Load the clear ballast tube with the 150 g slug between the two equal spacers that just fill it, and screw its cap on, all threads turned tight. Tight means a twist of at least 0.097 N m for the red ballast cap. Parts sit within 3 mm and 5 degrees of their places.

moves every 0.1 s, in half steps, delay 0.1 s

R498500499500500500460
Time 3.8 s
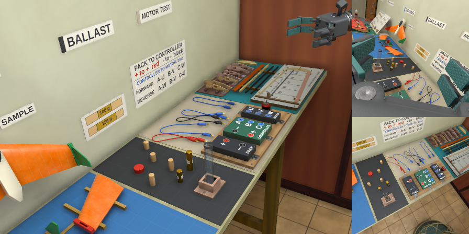C529 R589571499406507467467495594112e756557559

R493504499500500500460
R484508497500500500460
R464518496500502497460
R444530496499504494469
R425542493501506493500
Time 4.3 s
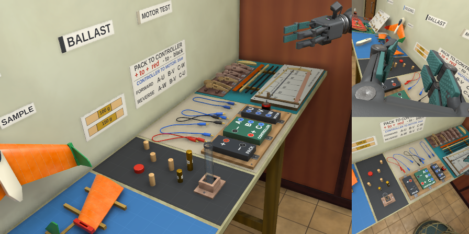C529 R582575498405509469468496595038e747556562

R413550493501510493500
R407552493500512490500
R405554492500514487500
R404554491499516486500e372444485
R405552492500516484500
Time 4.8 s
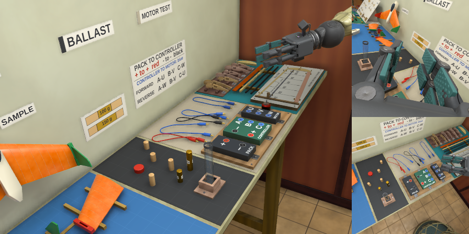C529 R554591496404519480479499598039e714546563

R406552495501516483500
R407552493501518483500
R405554492500518484500
R407554493500518484500
R406554495501518483500
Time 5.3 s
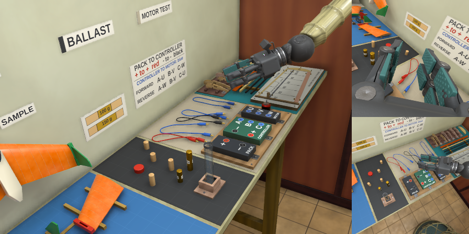C529 R531604495406532493493501600039e680534553

R406552495501518483500e377454422
R407552493500518484500
R407552493500518484500
R406552495500516484500
R407552493501514486500
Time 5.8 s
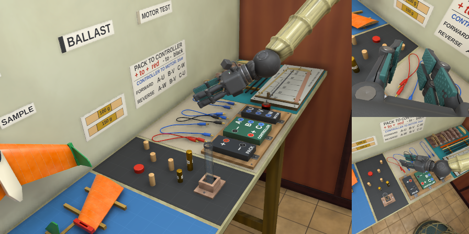C529 R503620493412547507509501600039e648527533

R407552493502514488500
R407552493500512490500e401512419
R413550496499508492500e410520426
R420544494501506496500e425530441
R429538496501504498500e436538455
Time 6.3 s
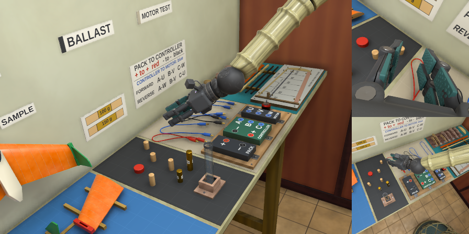C529 R481633491417554514516500599039e623532513

R436536496e445540466
R440534497
R443534497
R454528499
R473520501
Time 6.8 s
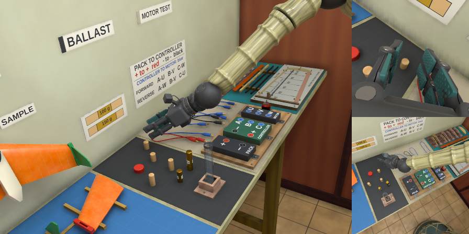C529 R465643489417554514517500599039e610543505

R487508503
R496502502
R500500500
hold
hold
hold
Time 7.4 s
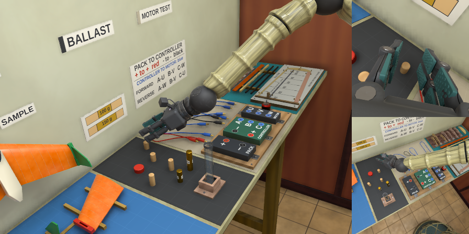C529 R464644490417554514517500599039e609545504

R497504500
R494508501
R490516502499502502500
R486520501
R486522501
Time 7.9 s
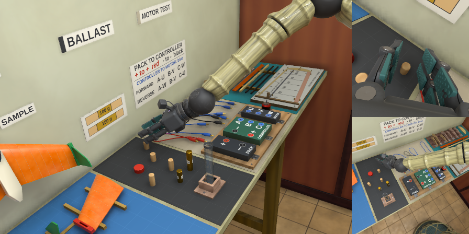C529 R462647490417553515518500598039e607549505

R487522500e490530510
R490518500e494530516
R493510502e499524517
Re501514511
R500500500
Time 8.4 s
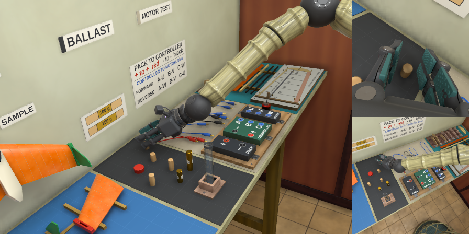C529 R459651490417553515518500598039e606555508

hold
R500500500498500499461
hold
hold
hold
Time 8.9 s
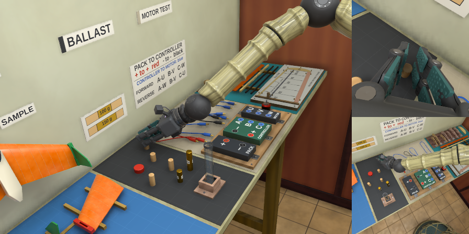C529 R459651490417554515518501598017e606555508

hold
hold
R501490498
R504476495
R514458486500498500500
R527442473500496500500
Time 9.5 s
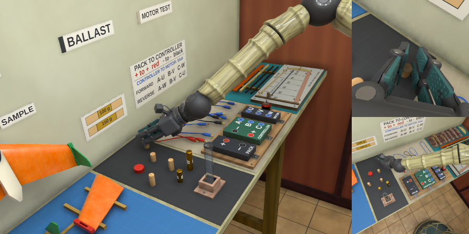C529 R460648489417554514518501598017e607551507

R540434458500496500500
R550434445500494500500e535430490
R556440435500492500500e537430489
R560444433500492500500e539436491
R562448431501492498500e540442492
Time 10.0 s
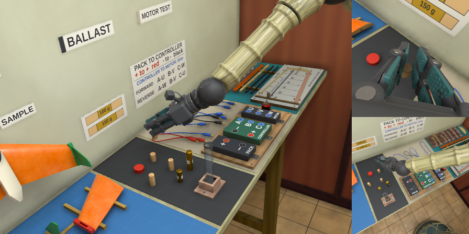C529 R474629474416553509512501599017e617533505

R563452430501492498500e539444491
R564454428500492500500e539446488
R564456428500492500500
R564458428498492499500
R564460428498492499500
